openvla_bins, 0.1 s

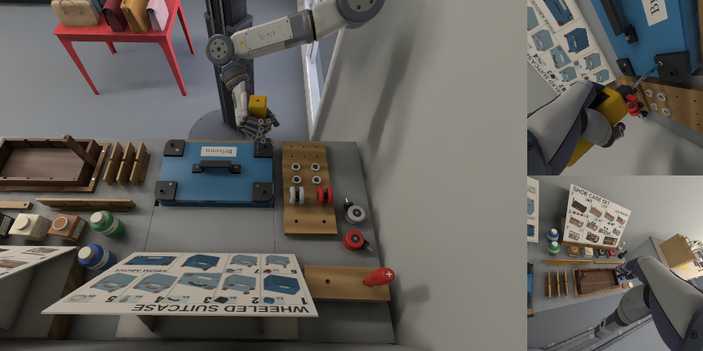R -434 -377 499, -1 49 87, -63 67 -38, 96, tips 15 -12 123, 21 106 124, 4 106 125, -13 107 122, -28 104 102. L 24 -123 705, 87 43 23, 43 -90 5, 12, tips 16 -32 122, 25 -78 126, 5 -39 103, -9 -30 90, -20 -35 101. Base. Camera 723, 1 -49 -87

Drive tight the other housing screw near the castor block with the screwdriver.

128 128 128 128 128 128 255 128 128 128 128 128 128 128 128 128 128 128 128 128 128 128 128 127 126 128 128 128 1 128 128 128 128 128 128 128 128 128 128 128 128 128 128 128 128 128 128
